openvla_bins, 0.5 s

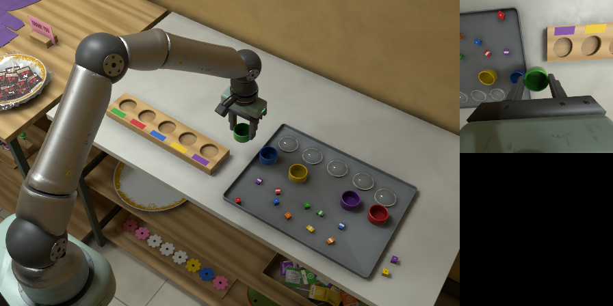R 34 -61 1428, -1 64 77, -83 -43 35, 49. Base. Camera 1181, 1 -64 -77

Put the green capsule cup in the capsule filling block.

44 91 153 128 128 128 99 128 128 128
